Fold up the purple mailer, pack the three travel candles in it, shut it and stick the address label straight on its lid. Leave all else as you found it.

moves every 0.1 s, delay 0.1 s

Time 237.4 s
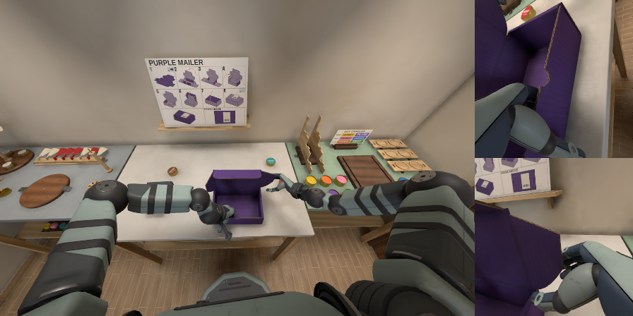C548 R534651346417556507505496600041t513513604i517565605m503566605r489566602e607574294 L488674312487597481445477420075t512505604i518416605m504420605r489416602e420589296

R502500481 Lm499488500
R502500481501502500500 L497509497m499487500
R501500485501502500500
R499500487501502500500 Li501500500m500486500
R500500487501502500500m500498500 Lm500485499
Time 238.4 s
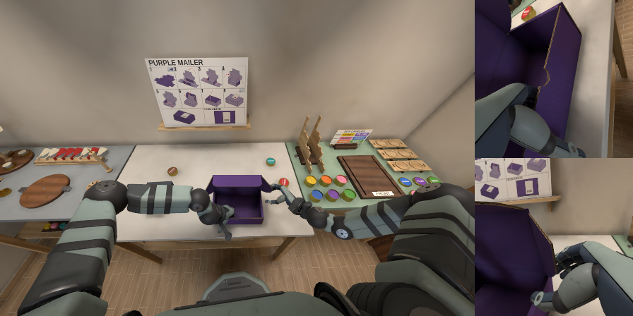C548 R532650332418555517514490599042t513513604i517569605m503565606r489566602e611578289 L487674312487597482445477419075t512505604i518416605m503419605r489416602e420589296

R481495496506508501500i501493500m500501500
R480495499506508501500i501493499 Lm499481498
R480497501506508500500e483530510 Lm499480498
R480498503506508500500e482534506
R480499505506507500500e481535503 Lm499479498
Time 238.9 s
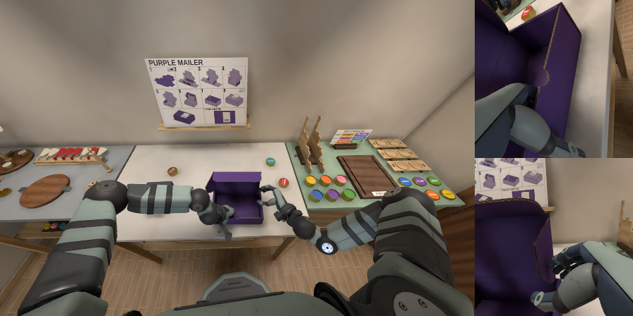C548 R524648331422553534528481594039t513513604i518563605m503565605r489566602e604591294 L487674312487597482445477419075t512505604i518416605m503419605r489416602e420589296

R482500506505507501500i500499500e483532501
R489500504i500500501 Lm500478497
R498500501501500500500i500502501
R509500496498495500500e517487491
R515501489495493500500i500503500e527479485 Lm499478497
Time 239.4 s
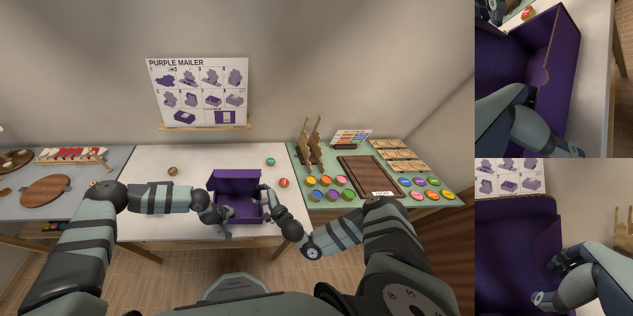C548 R521648332424551540533477591039t513513604i518562605m503565605r489566602e601600293 L488674312487597482445477420076t512505604i518416605m504418605r489416602e420589297

R516501483495494500500
R512499480i500502500
R509498478i500501500
R506499480i500501500e511505485
R504499489 Lm499478497
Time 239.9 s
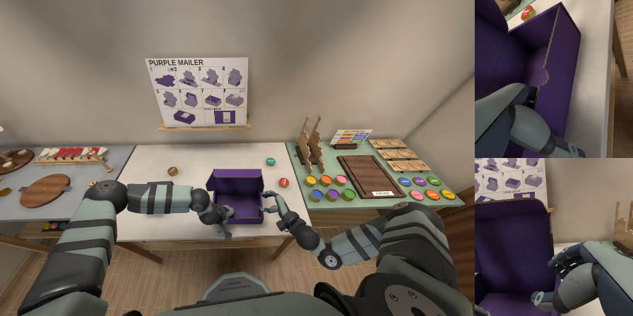C548 R526648323422553534528481594040t513513604i518565605m503565605r489566602e608597287 L488674312487597482445477420076t512505604i518416605m504418605r489416602e420589297

Li500501501
Lm499478497
R499501501
hold
R501499500500498498500t500498500i500502500m500503500r500502500 L497504499t500502500i501498500m499475496r500498500
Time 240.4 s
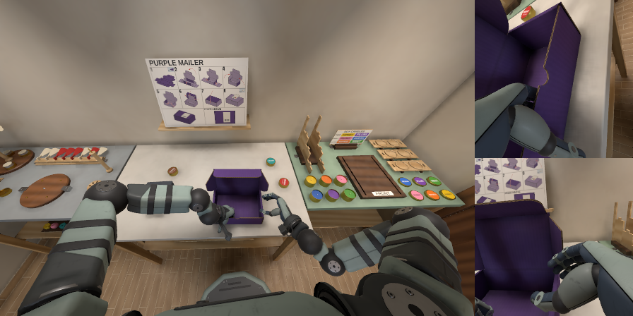C548 R527648321422552534528481594041t513513604i518566605m503565605r489566602e610598284 L488674312487597482445477420076t512505604i518417606m503418605r489416602e420589297

R506493501502493493500t500494500i500506500m500506500r500506500 L497487499497500501500i501497499m499474495
R512487501503490488500t500491500i500509500m500509500r500509500 L497471500500501499500i500497499e493483500
R514483500504488485500t500489500i500510500m500510500r500510500 L498463500504504496500m500501500e483481496
R513483498504487484500t500489500i500510500m500511500r500511500 L496466498508506493500m501516504e474488489
R512483498504487484500t500489500i500510500m500511500r500511500 L495473499511507491500m501518504e469495484
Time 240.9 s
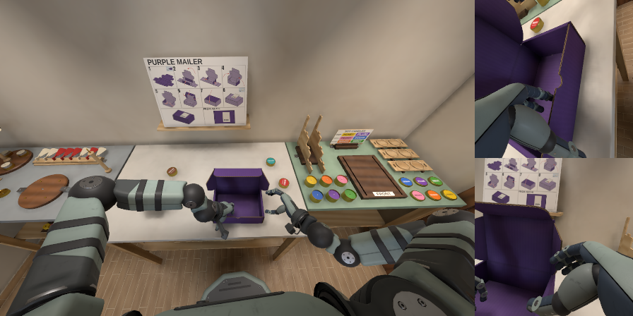C548 R531643320428564526510473596061t513503605i518577606m503576605r489577603e617587276 L486663311489598485442482421081t512507604i518414605m503398602r489414602e416584294

R512484499503488484500t500491500i500508500m500509500r500508499 L491479501512506491500m500512502
R512485500503488484500 L484479505511502491500
R512485500503487484500r500502500 L476479507508498493500m500502500
R512485499503487484500 L469482508504492497500
R513485499503487484500 L466484508500488500500
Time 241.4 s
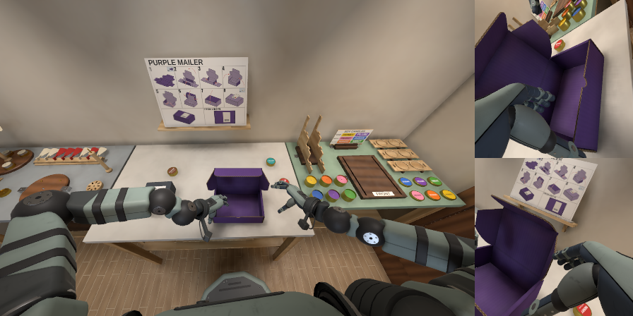C548 R539635321443581516481468593081t513492604i518585606m503587605r489587602e626578256 L479652314503600503438504422081t512507604i518413605m503413605r489414602e399581284

R513485499503487484500 L464480508499491501500
R513486499503488484500 L465473507500497500500
R512486498503488484500 L467467504502503498500e472487465
R512485498503487484500 L469464502504507497500
R512484498503487484500 L470463502505510496500
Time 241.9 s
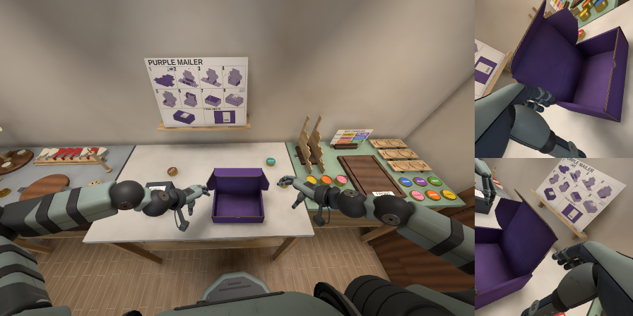C548 R546628321464593511452472583081t513492604i518585606m503587605r489587602e627579249 L462639318504600505444506418081t512507604i518413605m503413605r489414602e386573270

R512485499504488485500 L471462503506510496500
R512486499504488485500 L471463503506510496500
R510487499503489486500 L475467502505508497500
R506492499 L485480501502505498500
R502497499500498497500
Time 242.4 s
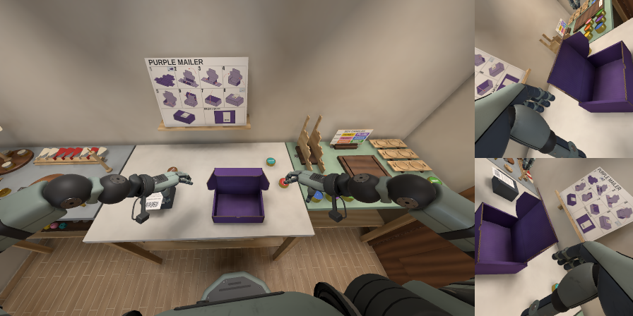C548 R553620321487598512430482569081t513492604i518585606m503587605r489587602e627576253 L448620320512598513431518429081t512507604i518413605m503413605r489414602e377569249

L500500499500500500500
hold
R500500499
L500500499
hold
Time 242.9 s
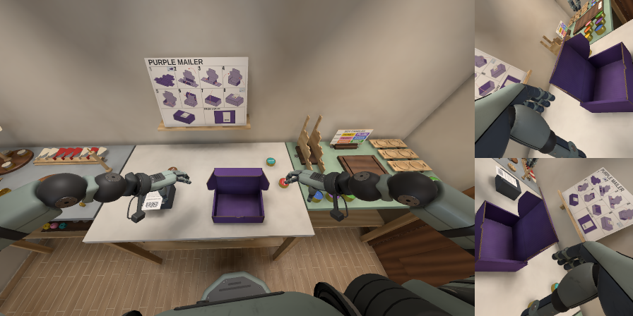C548 R553620321487598512430483569081t513492604i518585606m503587605r489587602e627576253 L448620320512598513431517429081t512507604i518413605m503413605r489414602e377569249

R500500498
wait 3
R500502499 L500502499
R500509499e500507501 L500509499e500510501
R500517499e500516500 L500517499e500518501
R500524499e500521500 L500524499e500523500
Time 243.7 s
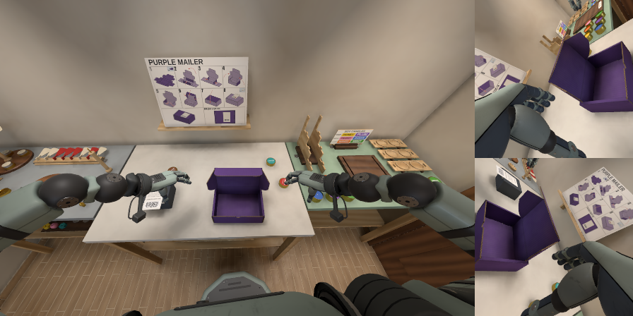C548 R553621321488598512430483569081t513492604i518585606m503587605r489587602e627576253 L448621320512598513431518429081t512507604i518413605m503413605r489414602e377569249

R500525499e500521500 L500525499e500523500
R500524499e500522501 L500524499e500523500
R500523499e500523501 L500523499e500523500
R500522499e500523501 L500522499e500524501
R500522499e500523501 L500522499e500523501
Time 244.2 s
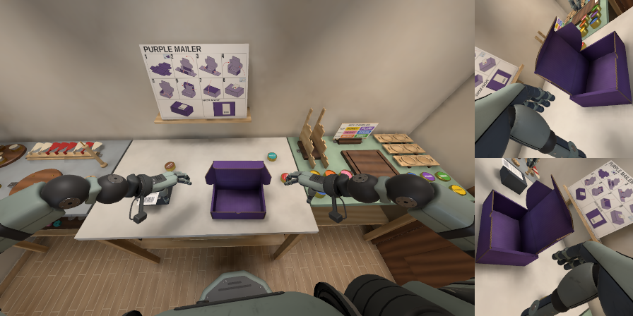C548 R553622321487598512430483569081t513492604i518585606m503587605r489587602e627576253 L448622320512598513431518429081t512507604i518413605m503413605r489414602e377569249

R499522499e500523501 L499522498e500523500
R500518499e500522501 L500518499e500521500
R500510499e500516501 L500510499e500516501
hold
hold
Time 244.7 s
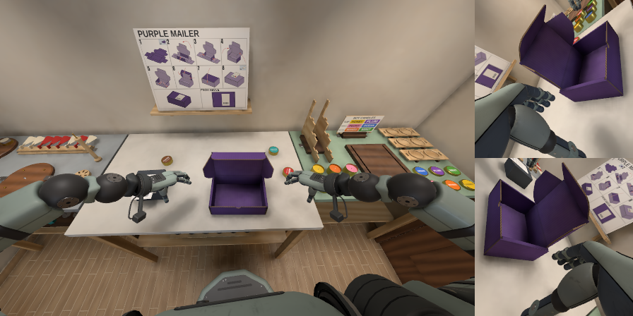C548 R553621321487598512430483569081t513492604i518585606m503587605r489587602e627576253 L448620320512598513431517429081t512507604i518413605m503413605r489414602e377569249

hold
hold
hold
R500501503498506498500 L500502502498493501500
R500503508495513496500 L500503506495486503500
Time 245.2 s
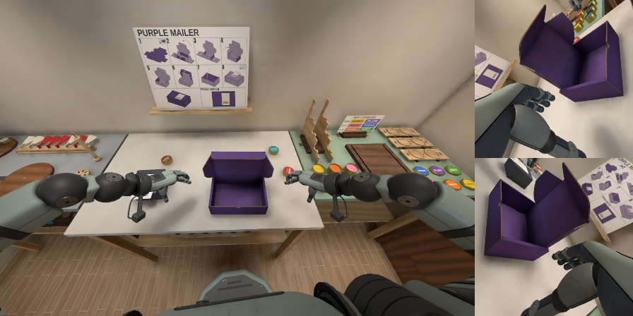C548 R553621321488599512430483569081t513492604i518585606m503587605r489587602e627576253 L448620320512599513432517429081t512507604i518413605m503413605r489414602e377569249

R500504511493516495500 L500504508494483504500
R500504514493516495500 L500504510494483504500
R499503524494515495500 L498504511494483504500
R498502535495514496500 L495503515495483503500
R497501544497509497500 L488503525496484503500
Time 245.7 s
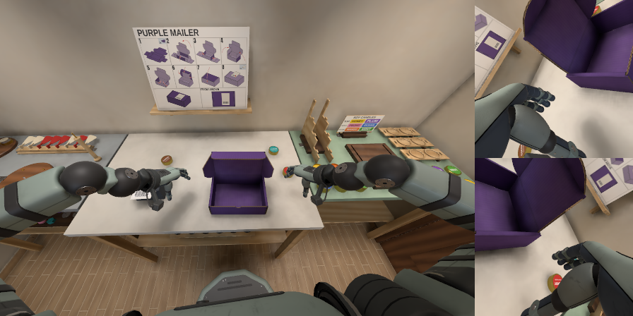C548 R553623330498600502451497587081t513492604i518585606m503587605r489587602e623567268 L447623325503600504456505410081t512507604i518413605m503413605r489414602e381565259

R496500549499505499500 L480502535496486502500
R496500551 L475501541498490501500
R496499551500501500500e477495532 L472500543500493501500
R496499551501501500500 L470500543500494500500
R495499552501502500500 L470499543500495500500e511505517
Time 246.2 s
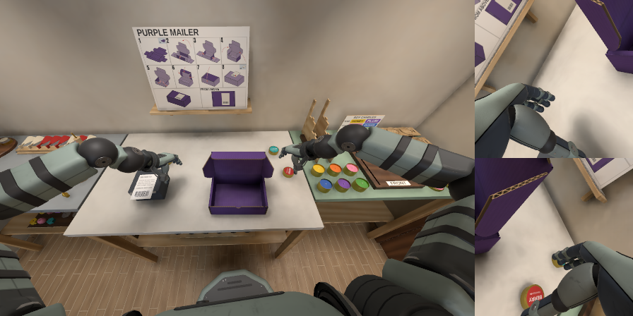C548 R551623358500600500457500590081t513492604i518585606m503587605r489587602e609559289 L434623346500600499476499403081t512507604i518413605m503413605r489414602e387563269

R496499552 L471499543501495500500
R496499551 L471500543501494500500
R496499551501502500500 L470499544501494500500
R496500552 L471500543500494500500
R497503551500502500500 L472504542500495501500
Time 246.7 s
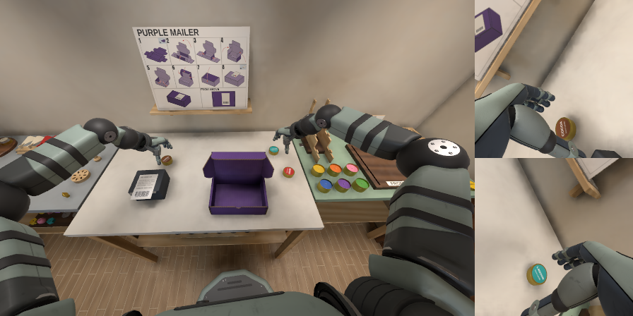C548 R549624386500600500460500592081t513492604i518585606m503587605r489587602e590558304 L418624369501600499485499401081t512507604i518413605m503413605r489414602e396564280

R498510547 L473510540500495500500
R498525533 L480525528501496500500
R500536517 L489537514
R502527505 L496528503
R502509500502501500500 L499509499
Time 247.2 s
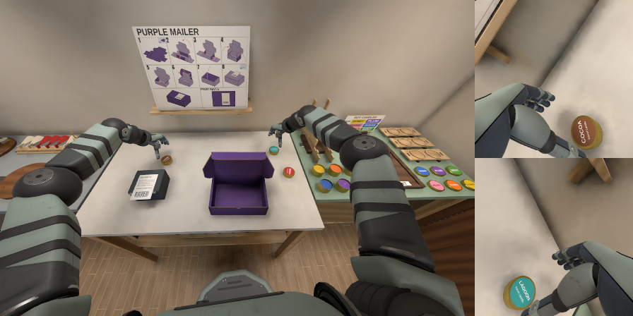C548 R548636400500600499461501592081t513492604i518585606m503587605r489587602e573568312 L410636381500600499490499401081t512507604i518413605m503413605r489414602e408570289

hold
hold
R500499498 L500500498500499500500
hold
R501511498t500505501i500499500m500497500r500497500
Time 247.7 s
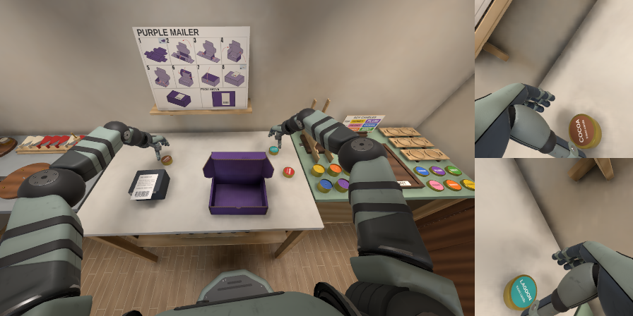C548 R548636401500600500461500592081t513492604i518585606m503587605r489587602e574568312 L410636381500600500490500400081t512507604i518413605m503413605r489414602e407571290

R503529496t500508501i500496500m500494500r500494500
R503540496t500511500i500493499m500491500r500491500
R502534497t500510500i500495499m500489500r500490500 L501499499
R500521498t500509499i500496498m500489500r500489500
Rt500509500i500495499m500489500r500489500
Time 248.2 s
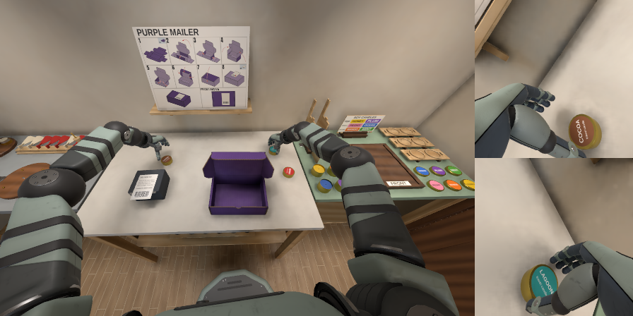C548 R549651400500600500461500592057t513506605i518576606m503574605r489574602e572577313 L410636381500600500491500400081t512507604i518413605m503413605r489414602e407571290

Rt500510500i500493500m500489500r500489500
Rt500499500i500491500m500498500r500489500
R501499498i500489500m500501499r500495500
Rt500504500i500499500m500498499r500500499
Rt501516499i500499500m500496499r500502500
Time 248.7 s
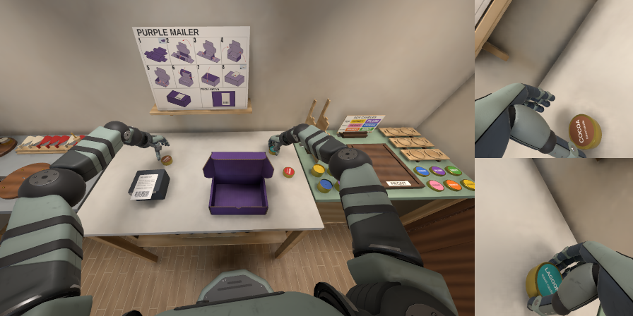C548 R549652400500600500461500592050t513505605i518567606m503569605r489562602e572577313 L410636381500600500491500400081t512507604i518413605m503413605r489414602e407571290

Rt501524497i500495499m500493499
Ri499491499
Rt501521496i499488498m501490498r500499500
hold
Ri500488499
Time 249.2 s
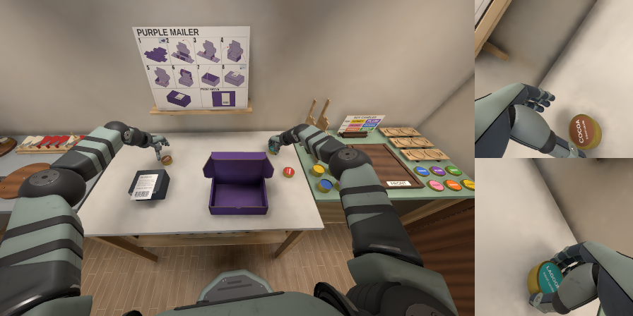C548 R549652400500600500461500592047t514510605i517569605m503569605r489564602e572577313 L410636381500600500491500400081t512507604i518413605m503413605r489414602e407571290

R500491498i500489499
R500477498
R500462498
R500452497
R501449492
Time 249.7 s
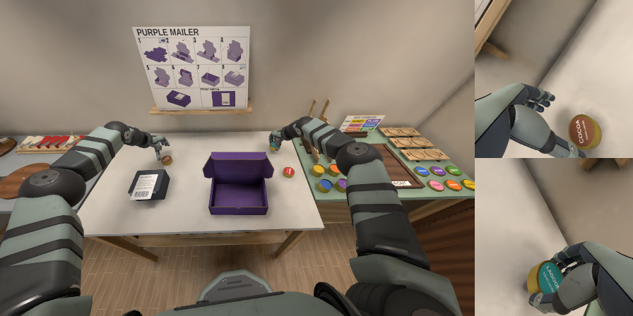C548 R549638400500600501461500592047t514510604i518569605m503569605r489564602e575569312 L410636381500600500491500400081t512507604i518413605m503413605r489414602e407571290

R501451483
R502463470499499500500
R503481456e540487478
R505494447500499500500e545496474
R504498444500498500500
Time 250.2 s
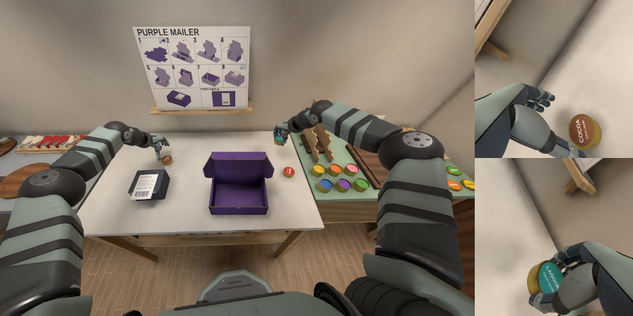C548 R550623384500600500461500592047t514510604i518569605m503569605r489564602e593557302 L410636381500600500491500400081t512507604i518413605m503413605r489414602e407571290

R503499444
R502500444499498500500
R503500445
R503500445500498500500
R503500444500498500500t500520497
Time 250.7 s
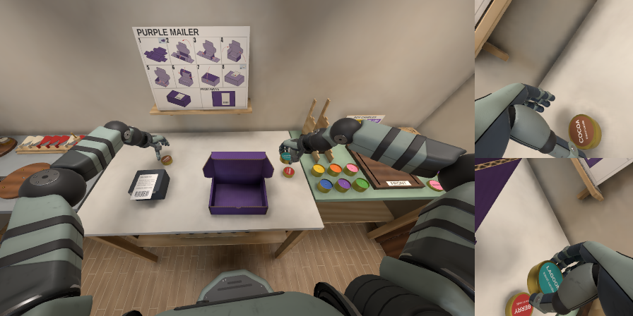C548 R552623358500600500458500591047t514510604i518569605m503569605r489564602e607557290 L410636382500600500491500400081t512507604i518413605m503413605r489414602e407571290

R503500444499498500500
R501499445499497500500
R497500446499495500500
R490501453500491500500
R481501465500485500500
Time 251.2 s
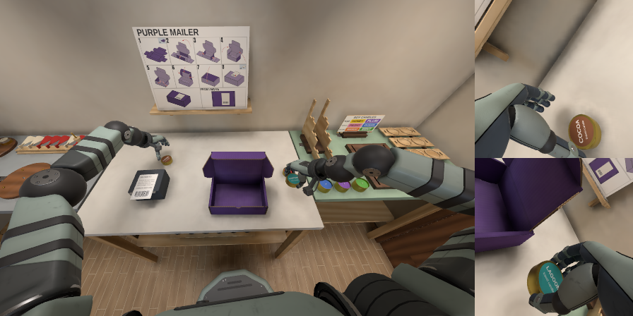C548 R552623331500600501453500588047t513510605i518569605m503569605r489564602e619561274 L410636382500600500491500400081t512507604i518413605m503413605r489414602e407571290

R474501477499482500500e496499507
R471502485499481499500e492497516
R466503489500481500500
R461502491500482500500
R455502494
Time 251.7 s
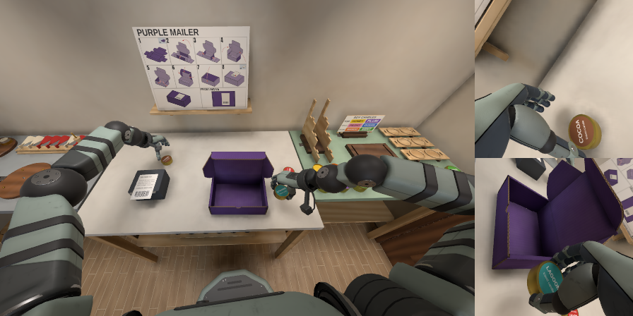C548 R536625320500600500425500567047t513510605i518569605m503569605r489564602e615560280 L410636382500600500491500400081t512507604i518413605m503413605r489414602e407571290

R450502500500501500500
R448502505500510501500
R449502508500516501500
R451502509500519501500e428481541 L500499498
R451502509500519500500e423483533
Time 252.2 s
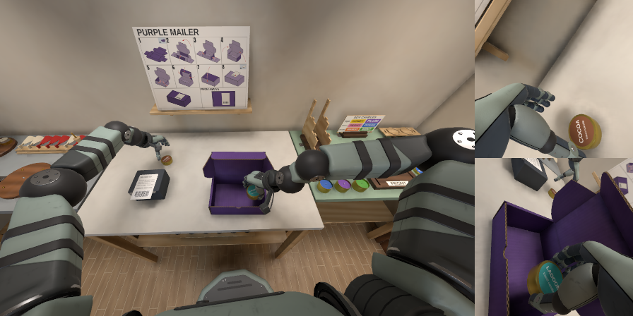C548 R513626322500600500435500576047t513510605i518569605m503569605r489564602e595550298 L410636382500600500491500400081t512507604i518413605m503413605r489414602e408571290

R462502506500515500500e438489521
R480500502501508501500
hold
hold
R502499499500500500500
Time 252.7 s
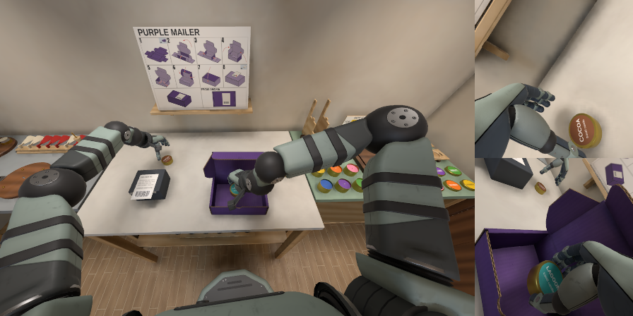C548 R500627325500600500449500586047t513510605i518569605m503569605r489564602e571545308 L410636382500600500491500400081t512507604i518413605m503413605r489414602e408571290

hold
hold
R502516510
R504533519
R504543517
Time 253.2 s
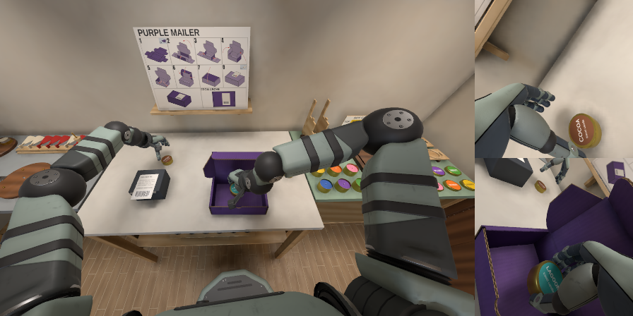C548 R501634329500600500449500586047t513510605i518569605m503569605r489564602e571550310 L410636382500600500491500400081t512507604i518413605m503413605r489414602e408571291

R502542508
R501533501
R500522499e500520504
R500515498e500516503
R501512499500501500500e500513502
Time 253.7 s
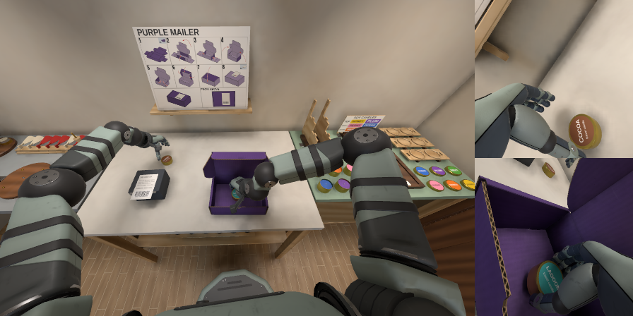C548 R501649331500600500449500586047t513510605i518569605m503569605r489564602e571562313 L410636381500600500491500400081t512507604i518413605m503413605r489414602e408571290

R501506499e499506501
R500502499
hold
Rr501499499
R500499499500500500500
Rr501496499
Rr500497500
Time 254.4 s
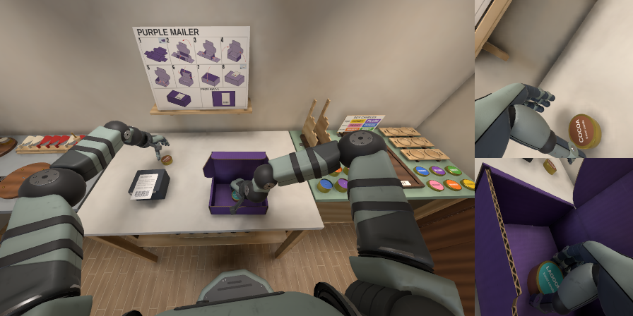C548 R501651331500600500450500586047t513510605i518569605m503569605r490563602e570563313 L410636382500600500491500400081t512507604i518413605m503413605r489414602e408571290

R501500499
Rt500518497i499491499m500492499r500498500 L501500498t500499500i500503500m500501500
Rt500508500i500496500m500497500r500499500 L499515498t500495500i500506500m500505500r501504500
Rt500499500i500501500m500501500r501500500 L498535498t500492500i500509500m500508500r501507500
Rr500501500 L498540498500501500500t500490500i500509500m500510500r500510500
R500498499i500501500m500501500 L500530499t500489500i500510500m500511500r500511500
